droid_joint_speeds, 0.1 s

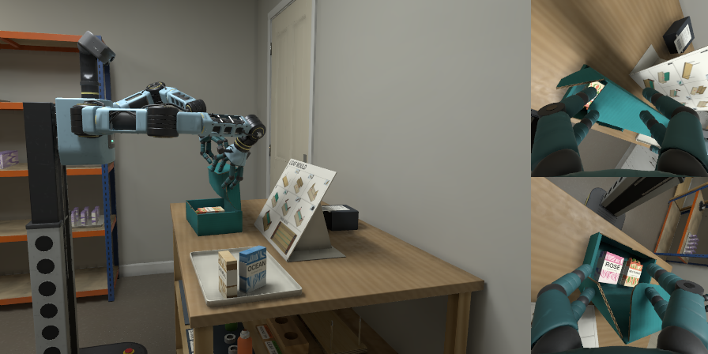R joints 90 40 -93 60 125 -101 -95, 506 -220 212, -41 42 -81, -33 76 56, 71, tips 19 -44 131, 19 44 131, -19 45 131, -19 -44 131. L joints 121 26 -117 101 -81 50 24, 529 11 265, 37 -28 -88, 56 -69 46, 59, tips 18 38 131, 19 -37 131, -19 -37 131, -19 38 131. Torso joints 781. Base. Camera 269 -1598 414, 27 95 -14, 96 -28 1

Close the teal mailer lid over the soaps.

[0.00, 0.01, 0.00, 0.02, 0.00, 0.00, 0.01, 0.36, 0.000, 0.000, 0.000, 0.000, 0.000, 0.000, 0.000, 0.000, 0.000, 0.000, 0.000, 0.000, -0.55, -0.55, 0.34, -1.77, 0.82, 1.13, -1.87, 0.39, 0.000, 0.000, 0.000, 0.000, 0.000, 0.000, 0.000, -0.016, 0.000, 0.000, 0.000, 0.000, 0.000, 0.000, 0.000, 0.00]
